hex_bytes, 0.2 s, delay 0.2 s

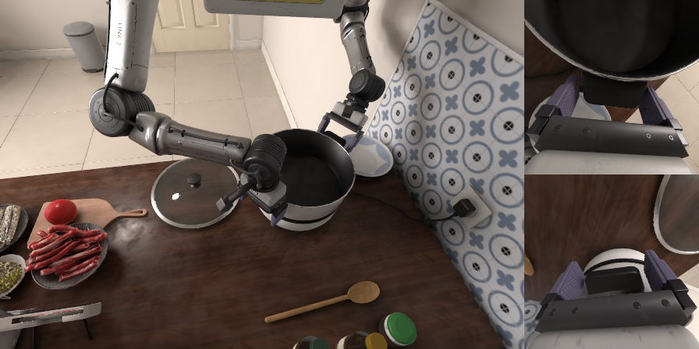R 23 563 351, 0 100 0, -73 0 68, 94. L 246 561 590, -39 82 -41, -73 0 68, 94. Base. Camera 705, 3 78 62, 100 -4 0

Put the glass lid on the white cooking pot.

7FF8007BA80080080000482F8007BC800800800000800800800
